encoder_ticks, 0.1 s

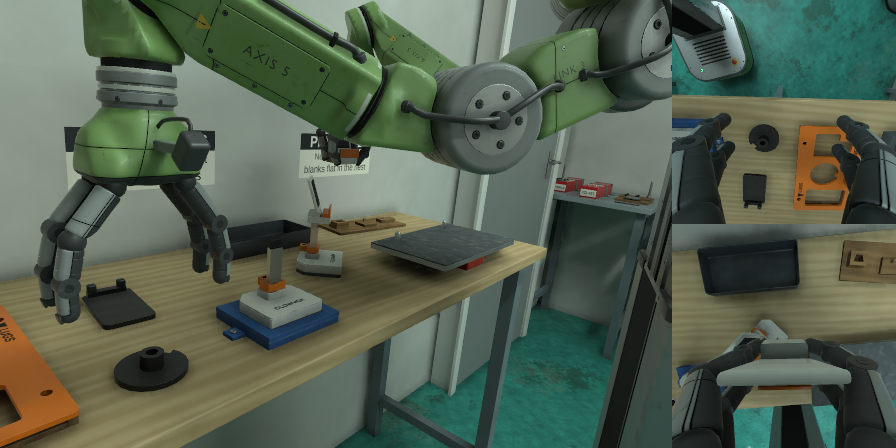R joints -10 -27 88 60 115 149 -125, 481 -146 231, 14 -5 -99, -32 -95 0, 43, tips 18 -29 146, 18 30 146, -18 30 146, -18 -29 146. L joints 40 -24 75 63 117 151 -27, 373 440 161, 0 0 -100, 25 97 0, 118, tips 19 67 147, 18 -67 147, -18 -67 147, -18 67 146. Torso joints 828. Base. Camera 53 697 318, 44 -86 -24, -88 -47 7
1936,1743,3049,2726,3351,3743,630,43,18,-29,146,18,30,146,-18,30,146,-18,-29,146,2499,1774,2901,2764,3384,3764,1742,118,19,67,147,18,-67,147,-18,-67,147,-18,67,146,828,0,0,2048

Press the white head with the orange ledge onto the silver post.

1843,1748,3050,2724,3322,3771,687,28,18,3,132,18,-15,124,-18,-16,123,-18,15,124,2500,1775,2898,2766,3386,3763,1743,118,19,68,147,18,-67,147,-18,-67,147,-18,68,147,829,0,0,2048
